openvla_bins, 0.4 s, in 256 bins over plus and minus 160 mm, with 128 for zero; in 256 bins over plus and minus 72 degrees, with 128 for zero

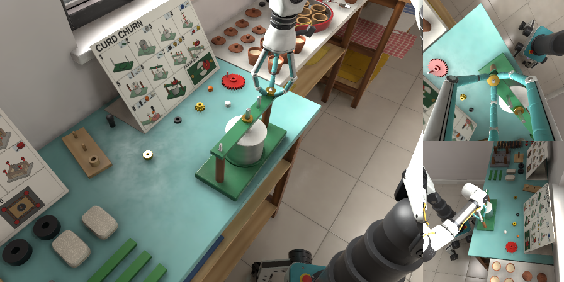R 168 -143 894, 1 65 76, -21 74 -63, 23, tips 0 -18 198, 16 7 199, -15 10 199. Base. Camera 1556, 0 -65 -76

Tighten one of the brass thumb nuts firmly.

127 128 128 128 128 128 0 128 114 133 150 135 139 110 142 138 128 128 128
